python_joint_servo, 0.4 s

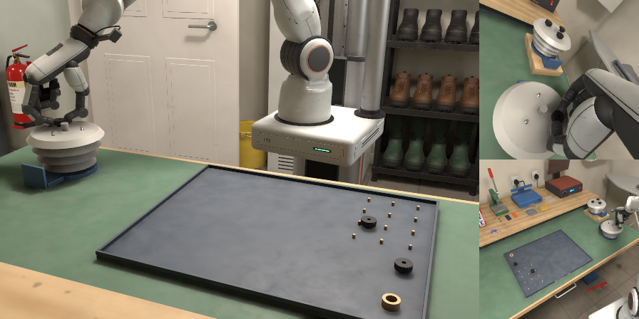R joints 35 20 100 0 27 -17, 622 -362 924, 1 -1 -100, 86 -51 1, 9, tips 24 43 155, 26 85 158, 9 63 99, -14 58 88, -31 57 80. Torso joints 440. Base. Camera 1359 528 1263, -81 -46 -36, -50 87 0
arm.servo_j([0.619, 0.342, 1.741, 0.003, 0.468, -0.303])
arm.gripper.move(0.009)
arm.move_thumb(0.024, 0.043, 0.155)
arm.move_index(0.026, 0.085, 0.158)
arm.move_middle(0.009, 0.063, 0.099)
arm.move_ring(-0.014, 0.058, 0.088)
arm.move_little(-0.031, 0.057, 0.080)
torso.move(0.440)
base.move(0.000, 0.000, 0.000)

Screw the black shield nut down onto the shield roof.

arm.servo_j([0.617, 0.342, 1.740, -0.004, 0.469, -0.297])
arm.gripper.move(0.014)
arm.move_thumb(0.015, 0.041, 0.154)
arm.move_index(0.035, 0.087, 0.157)
arm.move_little(-0.030, 0.057, 0.080)
